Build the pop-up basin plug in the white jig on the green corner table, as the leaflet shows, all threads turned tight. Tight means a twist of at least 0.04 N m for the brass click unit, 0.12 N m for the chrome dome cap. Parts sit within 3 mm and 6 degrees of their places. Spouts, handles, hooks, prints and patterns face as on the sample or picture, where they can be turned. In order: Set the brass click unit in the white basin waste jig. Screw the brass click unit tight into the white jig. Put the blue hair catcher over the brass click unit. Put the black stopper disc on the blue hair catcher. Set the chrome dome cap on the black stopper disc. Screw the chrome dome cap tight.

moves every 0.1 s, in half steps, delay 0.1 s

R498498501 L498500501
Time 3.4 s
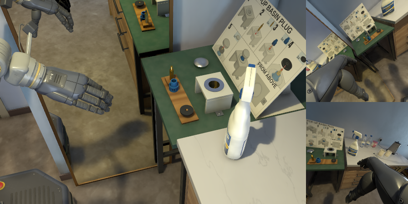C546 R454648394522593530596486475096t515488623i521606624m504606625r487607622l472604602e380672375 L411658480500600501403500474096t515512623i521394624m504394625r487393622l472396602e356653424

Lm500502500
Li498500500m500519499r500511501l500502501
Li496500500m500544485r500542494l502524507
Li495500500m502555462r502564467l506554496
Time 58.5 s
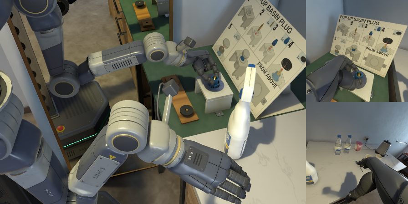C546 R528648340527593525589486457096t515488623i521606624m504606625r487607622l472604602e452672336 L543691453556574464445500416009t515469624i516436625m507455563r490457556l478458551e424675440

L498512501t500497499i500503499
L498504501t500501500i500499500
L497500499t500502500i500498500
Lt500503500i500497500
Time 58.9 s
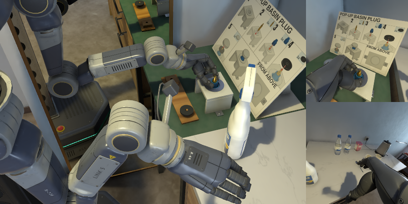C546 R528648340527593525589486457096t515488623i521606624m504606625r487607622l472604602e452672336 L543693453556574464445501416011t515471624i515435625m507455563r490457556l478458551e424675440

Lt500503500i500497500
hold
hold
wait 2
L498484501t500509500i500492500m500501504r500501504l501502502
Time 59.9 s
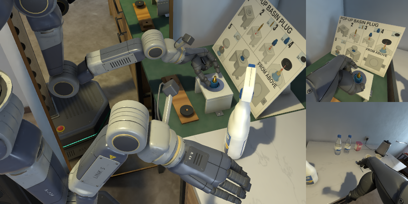C546 R528648340527593525589486457096t515488623i521606624m504606625r487607622l472604602e452672336 L541685452556574463445500417037t515489624i515417625m507455569r490459562l478460555e424675440

L418514461498508497500r500500502l500500502
L414544459498508497500m499500502r500500502
L422560463498508497500r500501503l500500502
L438562472498506497500m500500501r500501501
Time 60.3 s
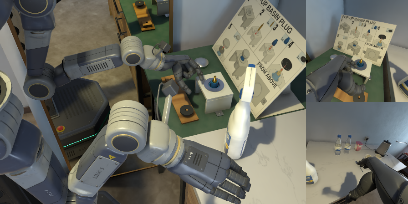C546 R528648340527593525589486457096t515488623i521606624m504606625r487607622l472604602e452672336 L524690444555572459440500420040t516491624i515416625m506456574r490459565l478460558e407673437

L455558480498504497500r500501501
L474546488499504498500l501500501
L485534495
L493518497l501501501
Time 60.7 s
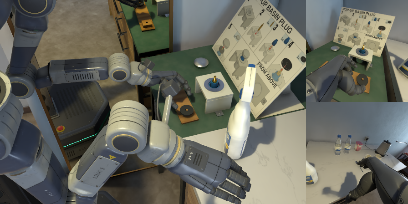C546 R528648340527593525589486457096t515488623i521606624m504606625r487607622l472604602e452672336 L516701441555571456438501422039t516491624i515416625m506456574r490460566l479460559e393669434

hold
hold
hold
L508510493t500498500i500502500
L517524485t500494500i500506500m500500498r500499498l500500498
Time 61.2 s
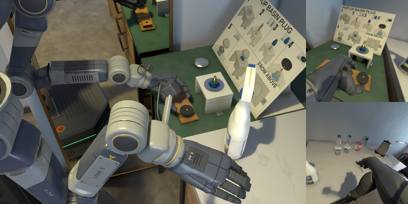C546 R528648340527593525589486457096t515488623i521606624m504606625r487607622l472604602e452672336 L516703440555571456438500422039t516491624i515416625m506456574r490460566l479461560e393668434

L518528484t500499500i500501500m499500500r500499500l500500499
L515524486t500495500i500505500m500500499r500500499
L508512493500498500500t500498500m500500501r500500501l500500501
L501504497t500496500i500505500
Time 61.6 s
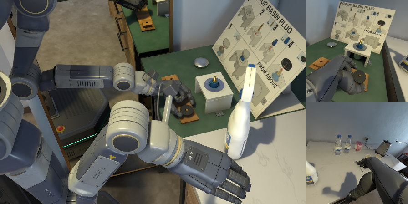C546 R528648340527593525589486457096t515488623i521606624m504606625r487607622l472604602e452672336 L520708437555571456437500422034t515487624i515419625m506456574r490460565l479461559e396670434

Lt500496500i500504500
L498498501500502500500
L498498501t500499500
Lt500495499i500506499m500500498r500500499l500500499
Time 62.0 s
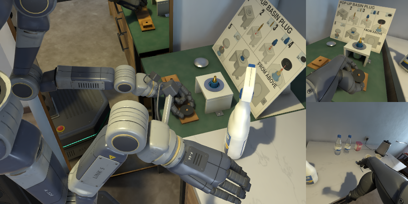C546 R528648340527593525589486457096t515488623i521606624m504606625r487607622l472604602e452672336 L520709437555571456438500422027t515483624i515425625m506456574r490460566l479461560e397670434

Lt500494499i500507499m500500497r500500497l501500497
Lt500493499i501508499m500500497
L497496499i501507499m500500497r500500497
L497484499t500493499m500500497r500500497l500500497
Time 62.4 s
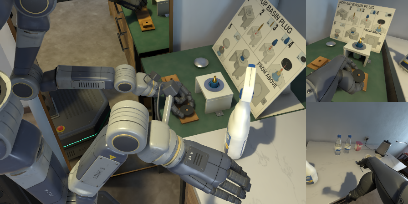C546 R528648340527593525589486457096t515488623i521606624m504606625r487607622l472604602e452672336 L520709437555571456437500422026t516482624i515426625m506456571r490460564l479461557e397670434

L498468501m500500497
L502448503m500500497r500500497
L510430508498496501500m500500497r500499497l500499498
L526418519498494501500
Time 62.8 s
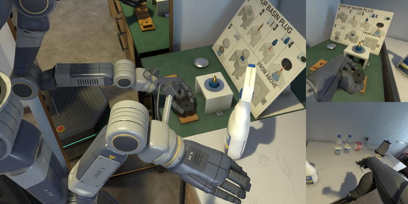C546 R528648340527593525589486457096t515488623i521606624m504606625r487607622l472604602e452672336 L520702437555571456438500422025t515482624i515426625m506456568r490460560l479461555e397670434

L543416532500492500500m500499498
L559426544500492500500r499499499l500499499
L569444552500492500500
L565468549500494500500
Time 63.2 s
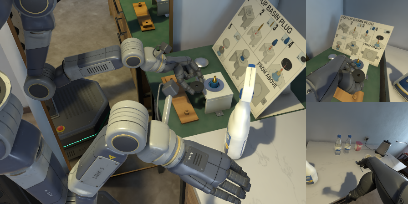C546 R528648340527593525589486457096t515488623i521606624m504606625r487607622l472604602e452672336 L530685444557571459442499419026t515482624i515426625m506456565r490459558l479460553e410674437

L554488542499496498500
L537506529501496497500
L519516516
L506512506
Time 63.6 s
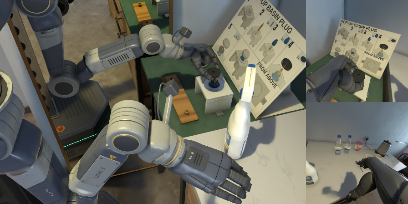C546 R528648340527593525589486457096t515488623i521606624m504606625r487607622l472604602e452672336 L542682453559571461445499417026t515482624i515426625m506455565r490458558l478459552e424675441

hold
hold
L497502499
L497506499
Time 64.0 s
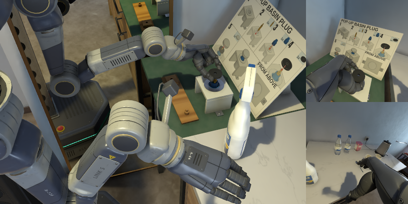C546 R528648340527593525589486457096t515488623i521606624m504606625r487607622l472604602e452672336 L543683454559571461445500416026t515482624i515426625m506455565r490458558l478459552e425675441

L497508499
L497508499
L497508499
L498506501
